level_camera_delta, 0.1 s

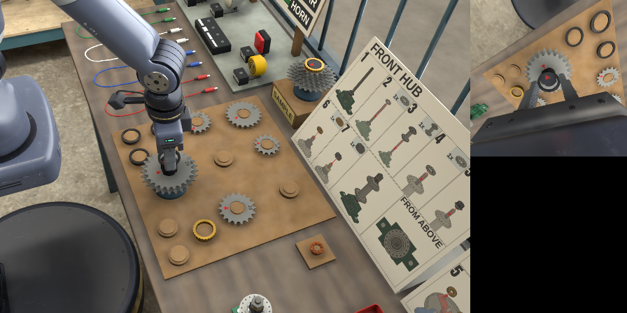R -84 721 592, 0 100 0, -22 0 98, 43. Base. Camera 828, 5 77 63, 100 -7 0

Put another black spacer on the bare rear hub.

R500502500500500500488 B500500500
